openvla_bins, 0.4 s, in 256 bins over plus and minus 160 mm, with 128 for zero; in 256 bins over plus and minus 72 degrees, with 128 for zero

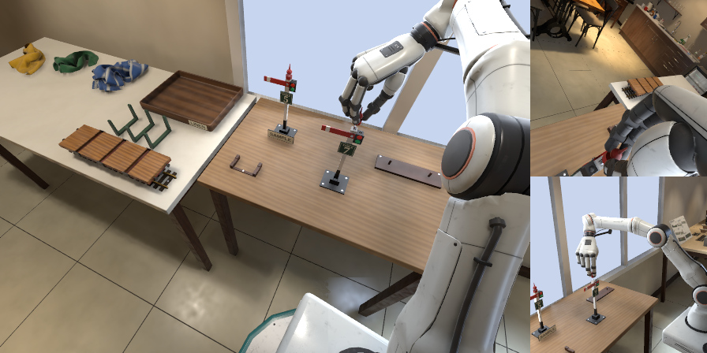R 255 -165 669, -6 60 79, -99 8 -14, 8, tips 21 52 176, 34 82 178, 9 81 178, -14 61 80, -31 59 73. Base. Camera 738, 0 -60 -80

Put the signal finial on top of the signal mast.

128 129 128 128 128 128 0 128 127 128 128 128 128 128 129 128 128 128 128 128 128 128 128 128 128
